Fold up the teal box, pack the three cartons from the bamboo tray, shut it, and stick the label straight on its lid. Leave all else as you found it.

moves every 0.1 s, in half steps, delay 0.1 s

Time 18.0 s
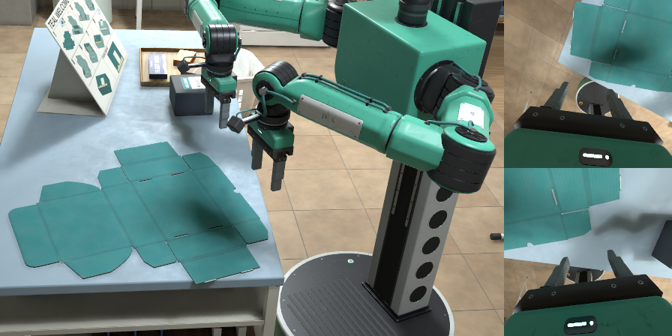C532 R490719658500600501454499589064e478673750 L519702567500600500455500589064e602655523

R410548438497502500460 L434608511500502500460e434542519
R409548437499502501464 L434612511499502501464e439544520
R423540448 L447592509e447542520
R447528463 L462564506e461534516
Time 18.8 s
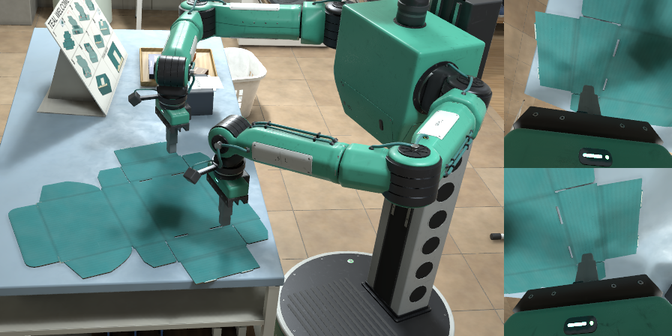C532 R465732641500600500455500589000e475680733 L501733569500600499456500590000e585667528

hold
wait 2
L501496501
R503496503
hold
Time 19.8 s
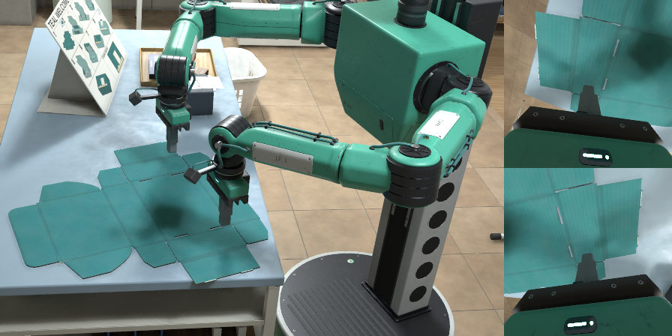C532 R466733641500600500455500589000e475680734 L501733569500600500456500590000e585667528

R500558500 L501558499
R502532504 L500532503
R507512517500504500500 L496512510501504501500
R512508532501510499500 L488506522501508501500
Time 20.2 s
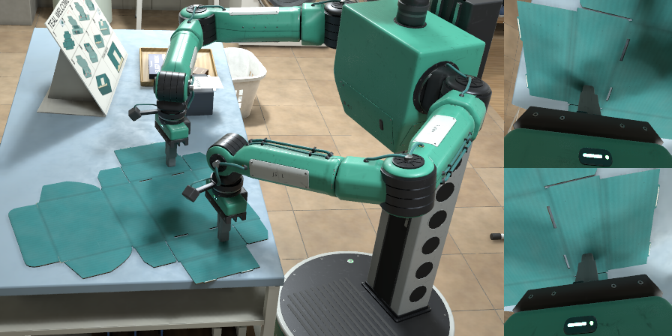C532 R465742641500600500455500589000e476685734 L500743569500600500456500590000e584673529

R514508550501514499500 L478506534500514500500
R516508563500518500500e507500558 L470506543500518500500
R518508567501520499500e509498559 L467506549501520499500
R518508564501518499500e510500555 L469508547501520499500
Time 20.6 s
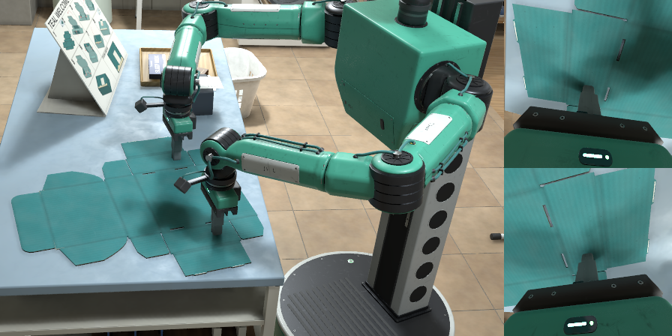C532 R468742651499600499465500594000e477685742 L496743575500600500466500594000e579673532

R514508550501514499500 L475508537500514500500
R510506533501510499500 L484504524501510501500
R507494519 L492492512
R496478510501502501500 L492476500501502501500
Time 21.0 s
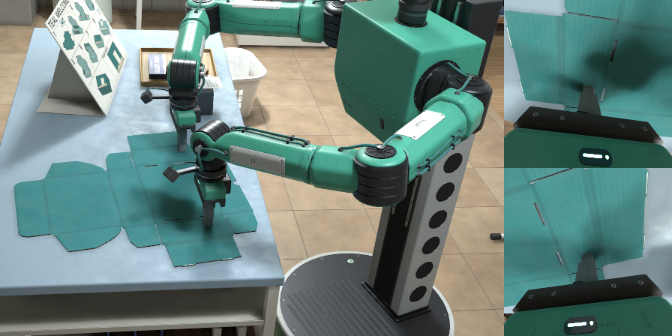C532 R471742659500600499474501597000e479684752 L491743582500600500475500597000e572674536

R458464502498500511500 L467464473498500511500e499480501
R418460499493498523500 L440460447493498523500
R398464497492498527500 L426462433492496530500
R395466497492498530500 L424466432492496530500
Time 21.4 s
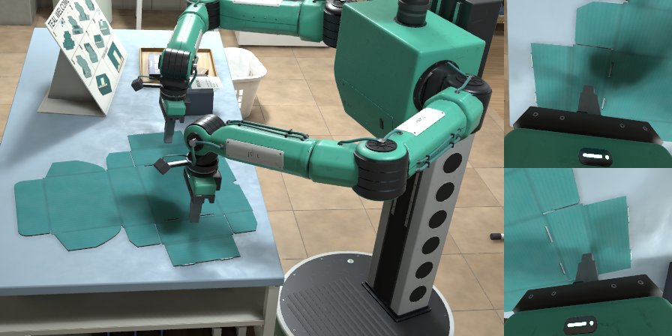C532 R459736660489599496474501596000e479681754 L482737575490599497475500597000e572671536

R392466497492496530500 L421466429492496530500e497496503
R399468498493496529500 L427468435493498529500e492494506
R422472500494498524500 L443472449493498523500
R450480498495500517500 L464480465494498516500
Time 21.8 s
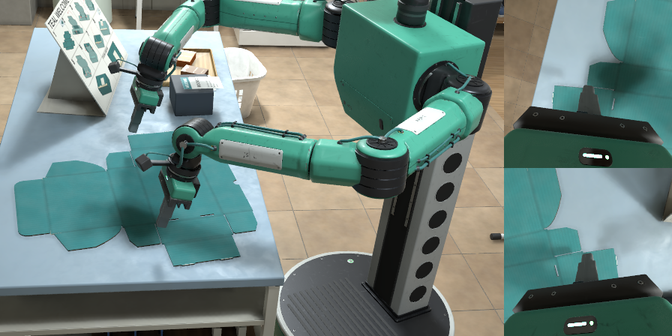C532 R436729659470595491471500596000e479679754 L465730560469595492473499596000e572669537

R477488498 L482488484498500509500
R494496500
hold
hold
R503498500
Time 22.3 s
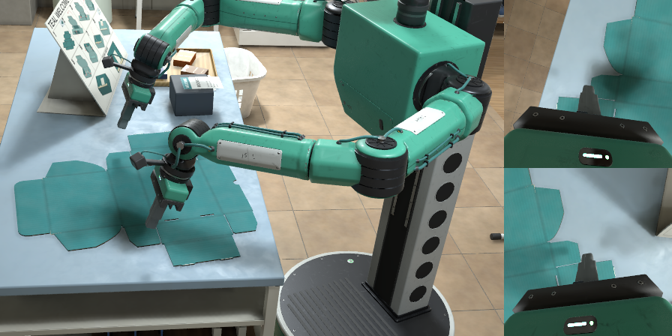C532 R431728659465593489471500596000e479678754 L461728557465593490472500596000e571669537

hold
hold
R504498498 L504498498
hold
L503498500
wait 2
R497512497499498501500 L501512499499498501500
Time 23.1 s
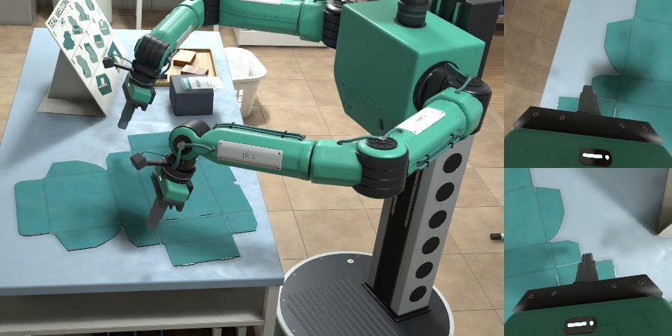C532 R432728659465593489471500596000e479678754 L462728557465593490472500596000e572669537

R493528493 L500530497
R490546491501496501500 L498546496500498500500
R488552487501496501500 L495554493500496500500
R488544489500496500500e498514485 L498546493
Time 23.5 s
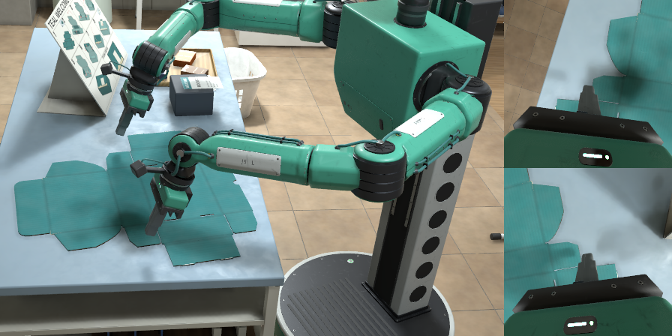C532 R430734658464593489470500595000e478681753 L461734557464593489471500596000e571672537

R494528492 L501530496499498501500
R501518496 L501520501
R507518493 L502518507
R507512490 L501510511
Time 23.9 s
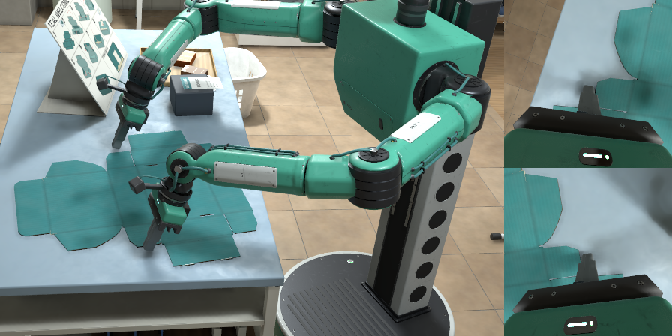C532 R428741656465593488468500595000e478683750 L460742556464593488470500595000e570677538

R506504487 L498504514
R506488487 L498488514
R505468488 L497468516e492482506
R506446484 L495444517e492472506
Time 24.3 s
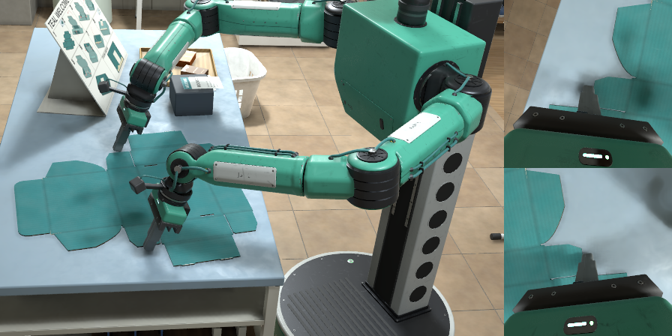C532 R429742654464593489468499595000e478683748 L460742557464593488469501595000e569677539

R512436481e496482486 L497436524e489472509
R504464501e500492500 L503466503e500486503
R494510527e504506517 L510510474
R491540522 L509542475
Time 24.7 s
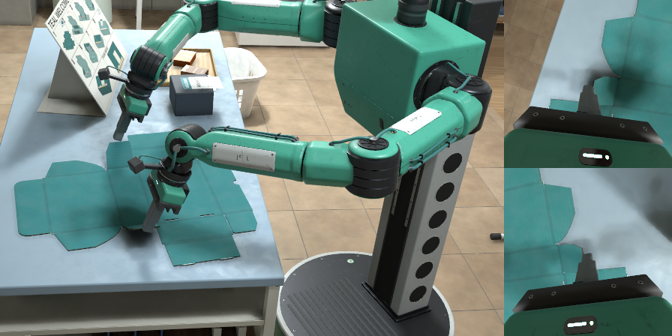C532 R430732653465593488468500595000e477680748 L460733559464593488470501595000e569671539

R500552503 L503550497
R505532491 L499530510
R508498488 L498498514
R508468485 L498468517
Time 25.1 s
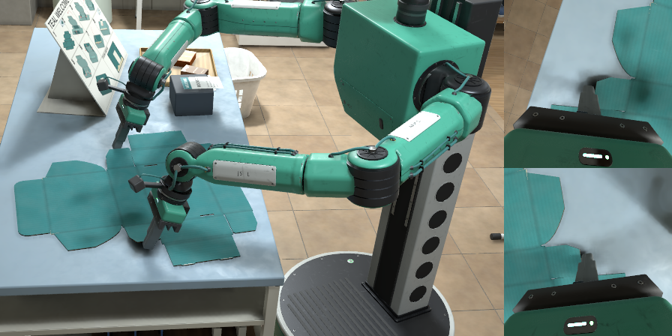C532 R428741654465593488468500595000e478683749 L460742557464593488470500595000e570676538

R510450480 L497452521
R514444467 L491444535
R519446455 L488446546
R521456444 L484456560e469476529
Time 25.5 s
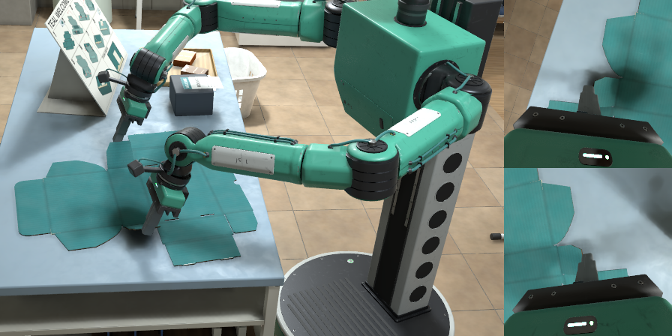C532 R430732651464593488468500595000e477680746 L459733561464593488469501595000e568672540

R523468435 L481470566
R525486433 L481488566
R523502438 L482502562
R520518448 L485518553
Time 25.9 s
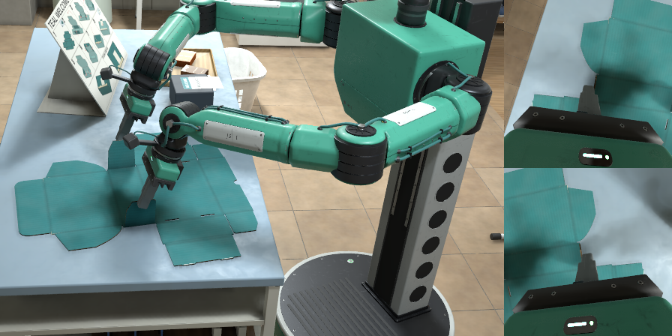C532 R434726638465593488468500595000e475677735 L455727574464593488470500595000e562668545

R519528455499500501510 L487526545501500501510
R514534467499500501507 L491534535501500501507
R513538474500498500508 L494538527e483520519
R509538481 L498540520500500500503e484516518
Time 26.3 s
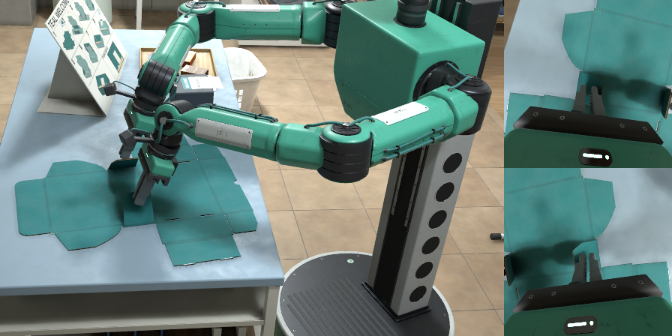C532 R437732628464593488468500595004e475680726 L452732584464593489470500595005e557671551

R508534485500500500500 L497534516e487518515
R504524493 L499522510
R504512496 L502512504
R503502500
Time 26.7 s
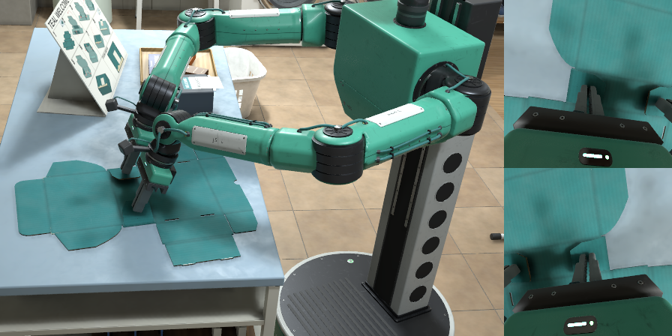C532 R438739625464593488468500595006e476684723 L451740587464593489470500595005e554674553

R503496500 L503496500
R503476503501500499500 L504476498500500497500
R504448504503500494500 L507450498501500493500
R505418507502500491500 L508420497502500491500
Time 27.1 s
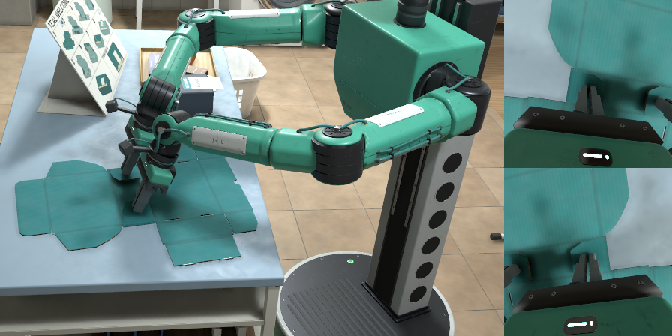C532 R439738625465593488468500595006e476683723 L451739587465593489470500595005e554674553

R505406515502500489504 L514402494504500490500
R511418542504500487504 L534418474505500488500e516458485
R517446568505500488497 L555446453504500487504
R520478588505500488500 L570480437504500487504
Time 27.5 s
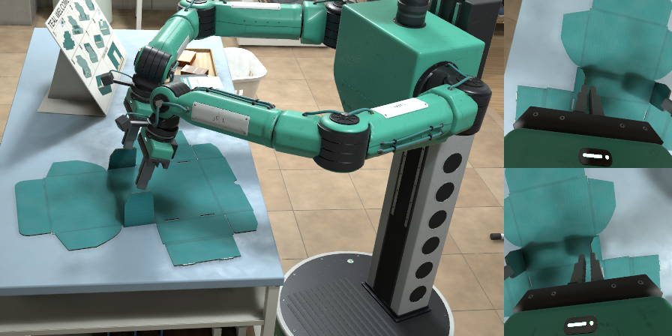C532 R440721629472596490468500595010e475674725 L454721584472596491469500595005e556665552

R521504602505500486500 L578504431505500486500
R519520605505500486500 L578518428505500486500
R517526604506500487500 L575524428504500487491e555510453
R518530602505500488500 L574530427504500487500e554512457
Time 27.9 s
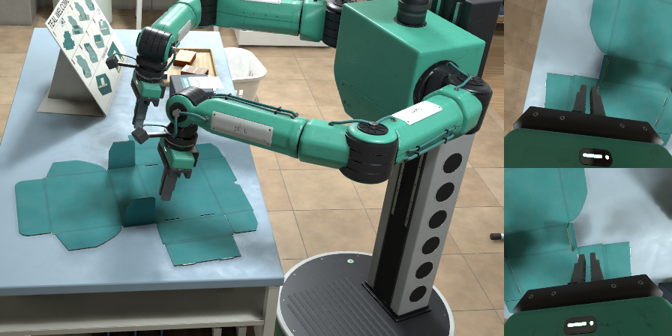C532 R444720649481598493467500595010e476674743 L469720570481598494470500595009e568665540

R517534601504500487495 L573532428504500487500e553514462
R514536601505500486500 L573538428504500487500
R512538597506502487500 L568540430504500487500
R511548577505502488500 L556548443505500488500
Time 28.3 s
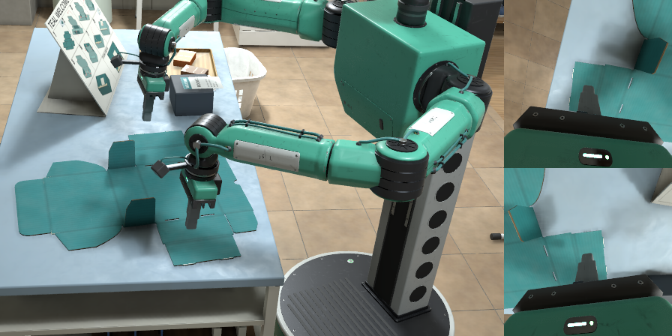C532 R447727671490599496467501595000e481678762 L485728555490599497470500595000e581668531

R510558558504500490500 L542558459505500488500
R506556532504500490500 L521556476502500491500
R501544511 L507546493501500493500
R501534501 L503532500e489510506
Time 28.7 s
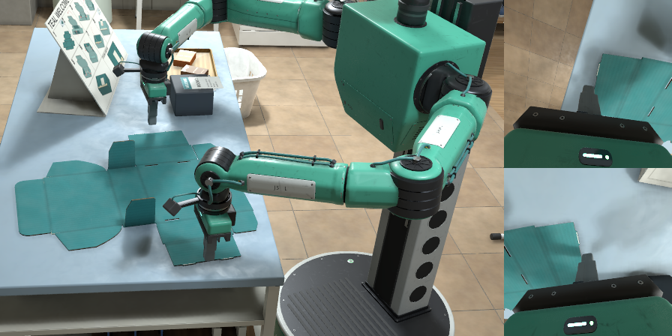C532 R448738684498600499468500595000e485682770 L493739545498600500470500595000e586674527

R503524500501500499500e497504492 L503522503
R503510500 L503508500
L501508501
hold
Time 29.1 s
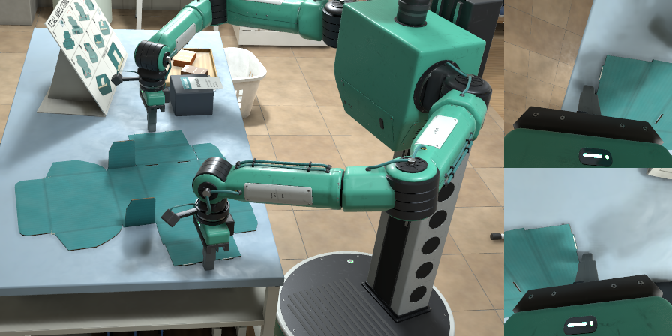C532 R448743684500600500468500595000e485683770 L493744545499600500470500595000e585675528

hold
R508506497 L505506507
R512502495 L506504511
R515502489 L504504517
R513500485 L502500518
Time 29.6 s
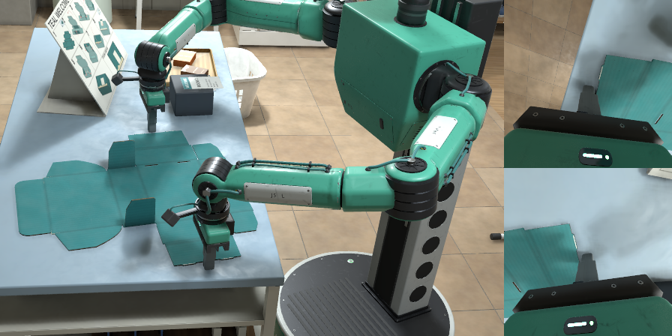C532 R449743684500600500468500595000e485683770 L494744545500600499470500595000e585675528

R511486488 L501488517
R505470491 L501470511
R506450487 L498450514
R510442477 L494442524
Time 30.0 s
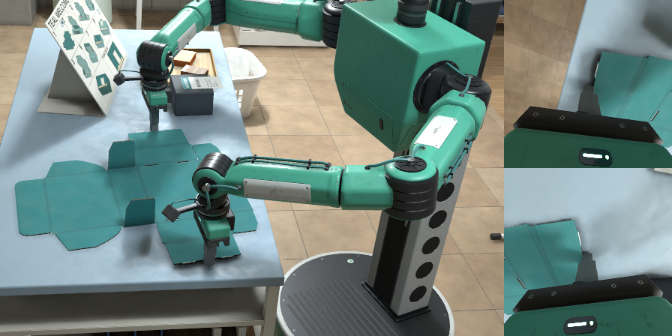C532 R450741682500600501468499595000e484682768 L494742548500600499470501595000e585674528

R514442464 L488442537
R514456464 L489456539
R500498506 L503498497
R486540549 L516542452e518520489
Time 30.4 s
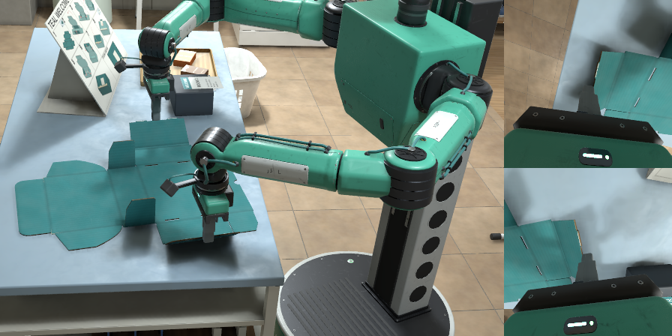C532 R452730677500600501468499595000e482678764 L492730553500600499470501595000e583669529

R487560542 L515564457e516528491
R498556511 L507558490e500522500
R504532493 L500532508e490514505
R505500488 L498500511
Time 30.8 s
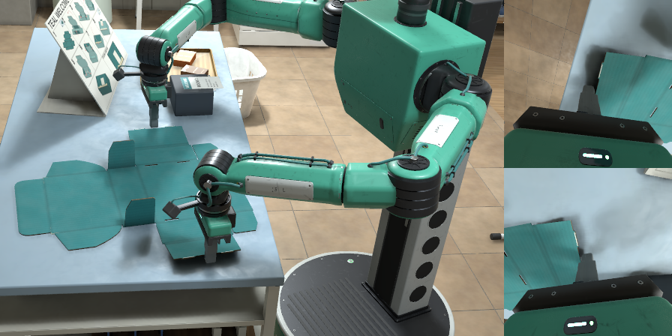C532 R450741683500600500468500595000e485682769 L494742547500600500470500595000e586673528

R508472485 L497470516
R510454482 L498454520
R514446469e487478472 L493446532
R516448458e484474464 L488448543
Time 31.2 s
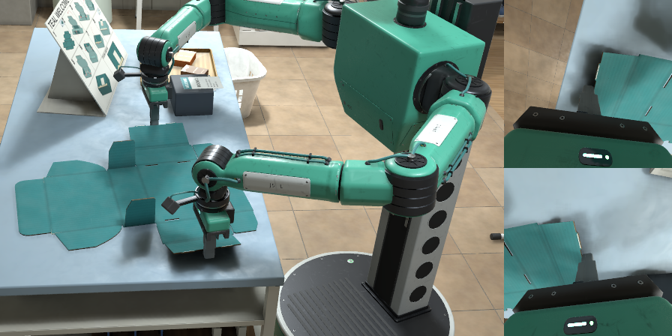C532 R451737680500600500468500595000e484682767 L493738549500600500470500595000e585672528

R518458447e482486454 L485458553
R522470439e482496449 L481470561
R523486435e481496443 L479486565
R523500438 L481502563
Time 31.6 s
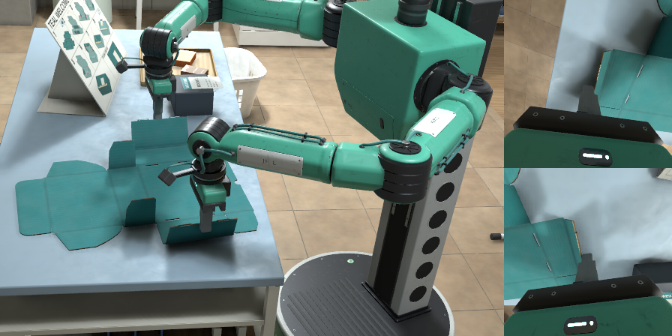C532 R454728670500600500468500595000e480678759 L490728560500600500470500595000e580667531

R521514444 L483514558
R517526454 L487526547
R514534467 L489536536
R511538475 L493540526
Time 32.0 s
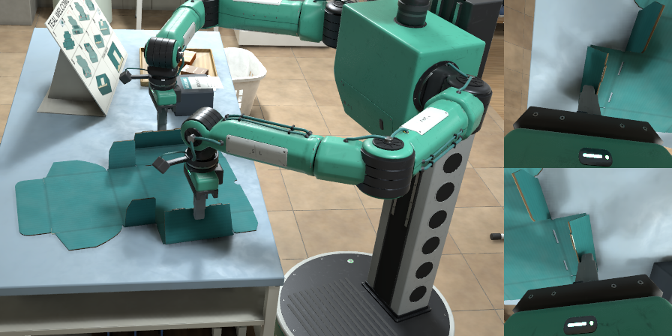C532 R458730658500600500468500595000e478679749 L486731571500600500470500595000e573669536

R508536483 L497538519
R506534487 L498534514
R505520494 L500520508
R504502498 L500502503
